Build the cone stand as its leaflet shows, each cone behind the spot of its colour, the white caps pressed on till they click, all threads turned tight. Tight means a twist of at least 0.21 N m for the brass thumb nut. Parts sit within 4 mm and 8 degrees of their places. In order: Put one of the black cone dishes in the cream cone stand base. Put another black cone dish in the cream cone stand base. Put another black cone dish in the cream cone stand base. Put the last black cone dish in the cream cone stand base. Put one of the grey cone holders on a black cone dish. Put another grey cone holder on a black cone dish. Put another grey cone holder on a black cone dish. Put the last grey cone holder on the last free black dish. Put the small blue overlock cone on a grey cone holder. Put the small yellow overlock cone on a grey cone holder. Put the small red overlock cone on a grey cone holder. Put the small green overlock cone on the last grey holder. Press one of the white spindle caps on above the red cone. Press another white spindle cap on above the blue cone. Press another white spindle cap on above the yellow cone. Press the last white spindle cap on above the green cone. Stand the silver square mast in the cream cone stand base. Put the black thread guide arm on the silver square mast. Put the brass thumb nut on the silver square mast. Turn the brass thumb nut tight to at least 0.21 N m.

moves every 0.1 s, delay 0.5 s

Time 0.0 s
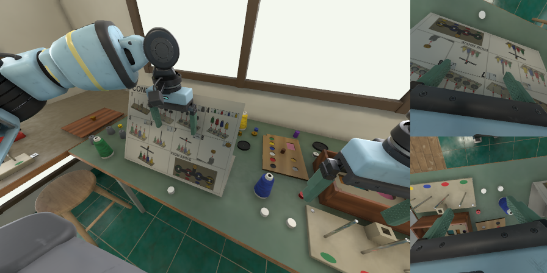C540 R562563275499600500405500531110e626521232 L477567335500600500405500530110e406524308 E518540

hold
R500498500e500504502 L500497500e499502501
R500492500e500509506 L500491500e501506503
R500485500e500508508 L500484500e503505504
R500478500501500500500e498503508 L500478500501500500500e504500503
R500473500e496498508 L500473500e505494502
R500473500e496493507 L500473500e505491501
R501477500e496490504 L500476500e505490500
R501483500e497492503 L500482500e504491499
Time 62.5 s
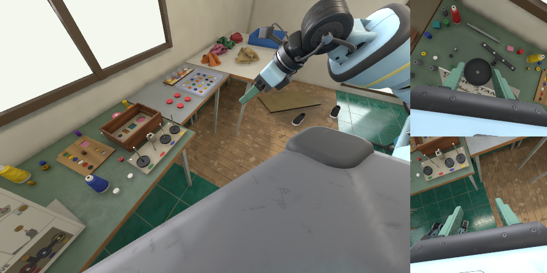C550 R533563345460587529558499582067e625541305 L320565214451586513526501597057e382543143 E470550

L537501541e486492535
L537501540500502500500e488490539
L537500540500503500500e490489542
L537501540500503500500e491492543
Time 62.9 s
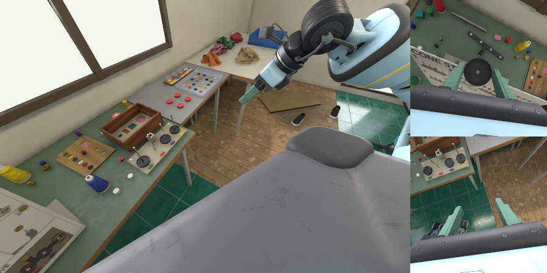C550 R533563345460587529558499582067e625541305 L337566232452586514529500596057e377541152 E470550

L537499540500502500500e494491547
L537500540500502500500e497491549
L537499541500503500500
L537502540500503499500
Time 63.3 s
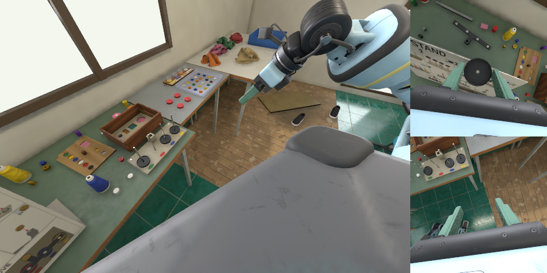C550 R533564346460587529558499582067e625541306 L353566251452586516532500595057e371538167 E470550

L537499541501503500500
L537500541500503500500
L538500540e515487549
L538500540500502500500e519482546
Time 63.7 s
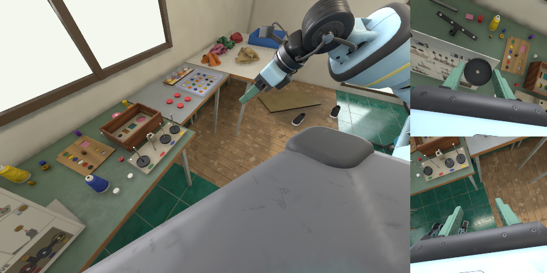C550 R533563345460587529558499582067e625541305 L369566268453586518536500593057e368534188 E470550

L537499540501503500500e522485544
L537500540501503500500e524493544
L537500540500503500500e527495543
L537501541
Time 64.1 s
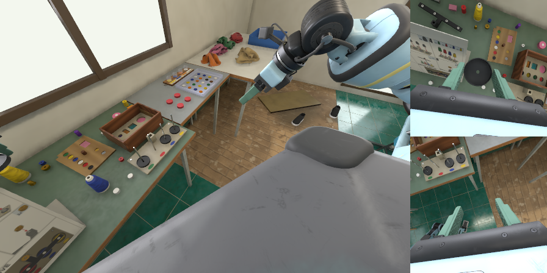C550 R533563345460587529558499582067e625541305 L386566286454587520540500592057e371531211 E470550

L537499541501502500500
L537501540501503500500
L537500540501503500500
L537501540501503500500
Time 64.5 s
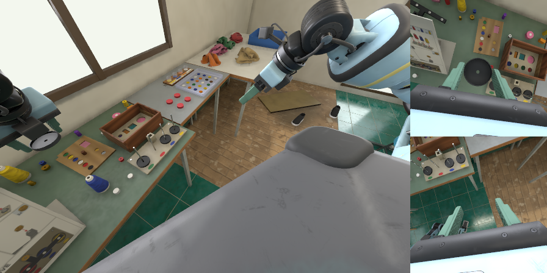C550 R533563345460587529558499582067e625541305 L402566304455586521543500590057e380525231 E470550

L536504540501503500500
L532517536
L526531529500502500500
L515544518
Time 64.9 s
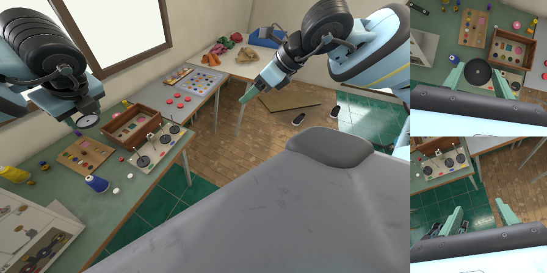C550 R533563345460587529558499582067e625541305 L419566322455587523546500589057e395524249 E470550

L505551508
L500554502
L499552500
L500543500
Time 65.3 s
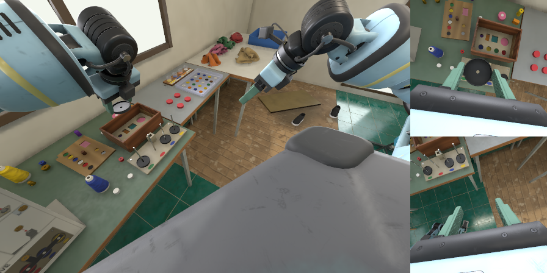C550 R533563345460587529558499582067e625541305 L434570339456587524549500587057e413527262 E470550

L500530500
L500515500
L500505500
hold
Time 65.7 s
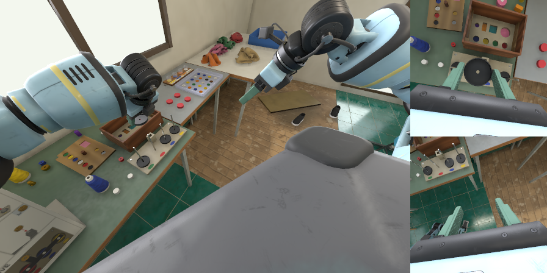C550 R533563345460587529558499582067e625541305 L438591343457587525550500587057e419538266 E470550

hold
L500504499
L501509499
L501509499
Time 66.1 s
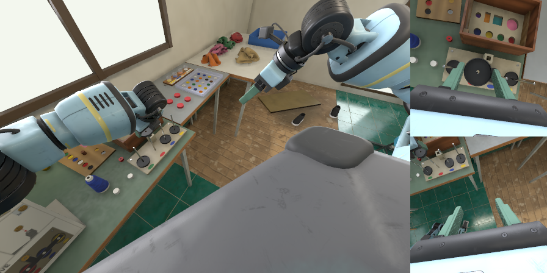C550 R533563345460587529558499582067e625541305 L439604343457587525550500587057e419545267 E470550

L500507500
L500508500
L500511500
L500521500
L500531500
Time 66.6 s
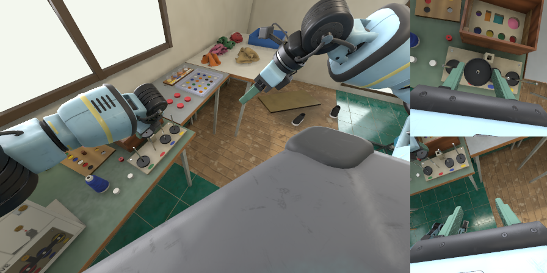C550 R533563345460587529558499582067e625541305 L439606343457587525550500587057e419546267 E470550

L500541500
L500544501
L500540501
L499532500
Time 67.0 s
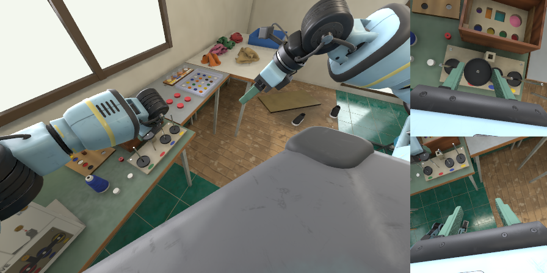C550 R533563345460587529558499582067e625541305 L439610343457587525550500587057e419549267 E470550

L499522500501500500500
L499513500
hold
hold
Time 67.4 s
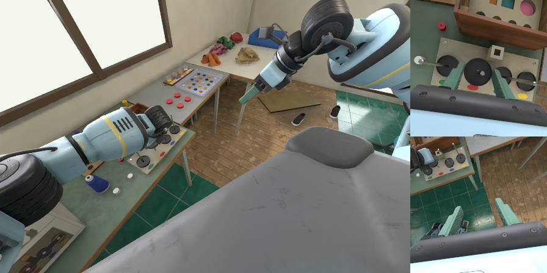C550 R533563345460587529558499582067e625541305 L439627343457587524550501587057e423558267 E470550

L500501500
hold
L500501500500500500510
hold
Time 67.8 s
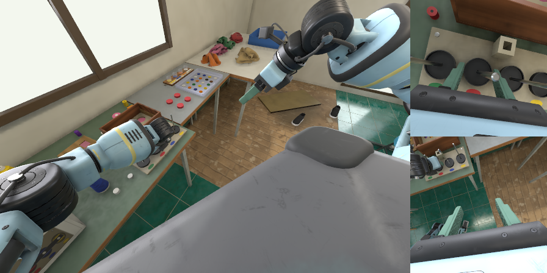C550 R533563345460587529558499582067e625541305 L439637343457587525550500587057e425564266 E470550

hold
L500500501
L500498501
L500488500e496489502
L500475499
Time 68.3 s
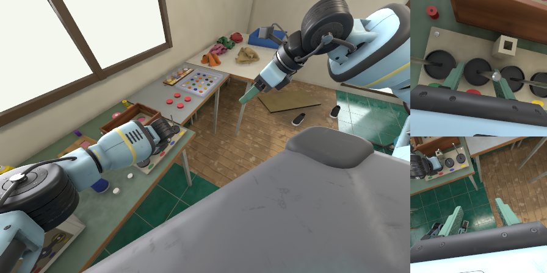C550 R533563345460587529558499582067e625541305 L439637343456586525550500587065e426564266 E470550

L500461499
L500451500
L501446500
L500446500
L500446500
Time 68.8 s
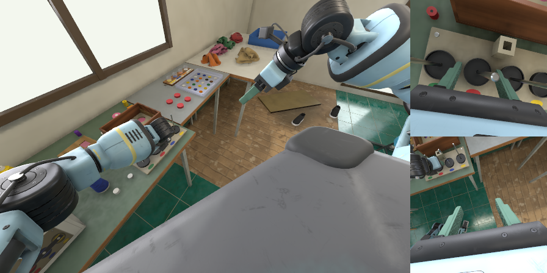C550 R533563345460587529558499582067e625541305 L439635343457587525550500587067e425562267 E470550

L500446499
L500446499
L500446499
L497447497
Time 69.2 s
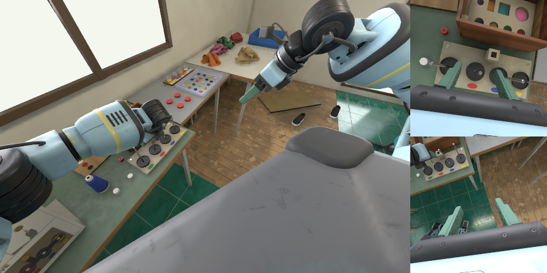C550 R533563345460587529558499582067e625541305 L439615343457586525550500587067e420550267 E470550

L491450492500499500485
L480461482500498500500
L469473472500496500500
L462486466500495500500
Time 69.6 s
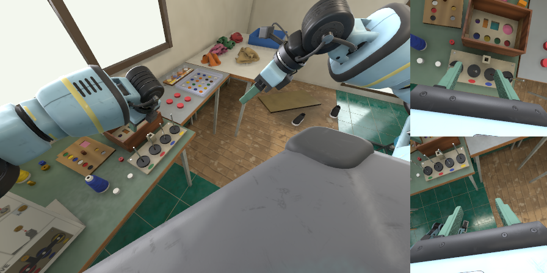C550 R533563345460587529558499582067e625541305 L439591343457587525550500587067e418538266 E470550

L460496464499495500500
L459501463499495500500
L459501463500495500500e464496466
L459500462500495500500e468487462
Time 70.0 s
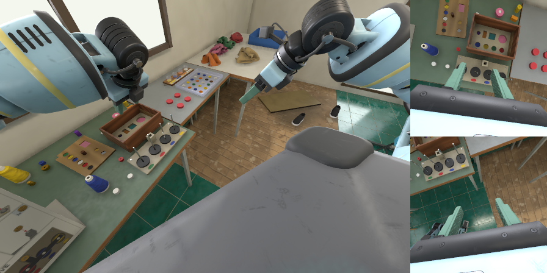C550 R533563345460587529558500582067e625541305 L434570339456586525549500587052e413527262 E470550

L460500462499495500500e471489461
L461501461499495500500e472498460
L462501461499495500500e474503460
L462500460500494500500e477502458
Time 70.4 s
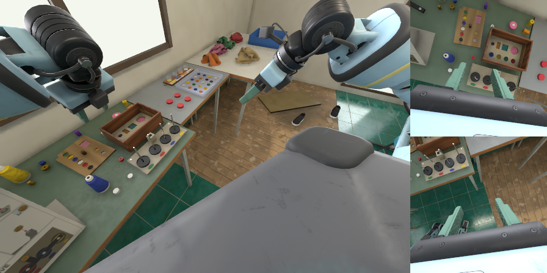C550 R533563345460587529557500582067e625541305 L418566323455587521542500591052e396525250 E470550

L463501459500494500500
L465499458500495500500
L466500458499495500500
L465500458499495500500
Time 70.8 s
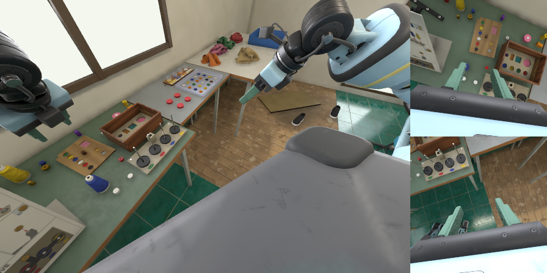C550 R533563345460587529558500582067e625541305 L400567307453586518536500593052e383522233 E470550

L465500458500495500500
L466500457500495500500
L468500456500495500500
L469500455499495500500e500508453
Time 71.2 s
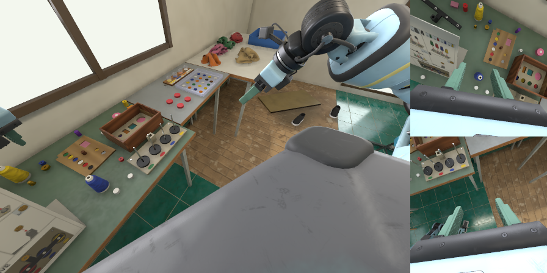C550 R533563345460587529558500582067e625541305 L384567289452586515528499596052e373524213 E470550

L469500455499495500500
L470500455500495500500
L471500454500495500500
L472500453500495500500
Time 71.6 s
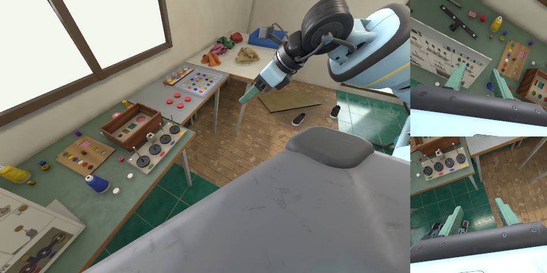C550 R533563345460587529558500582067e625541305 L369567270451586511521500598052e369529192 E470550

L472500453500495500500
L473500453500495500500
L473500453500495500500
L474500452499495500500
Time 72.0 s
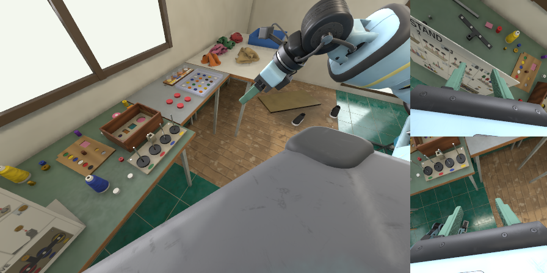C550 R533563345460587529558500582067e625541305 L355566250450587507514500599052e370534171 E470550

L475500452499495500500
L475500451500495501500e518514473
L476500450500495501500e518514475
L478499450500495500500e519514480
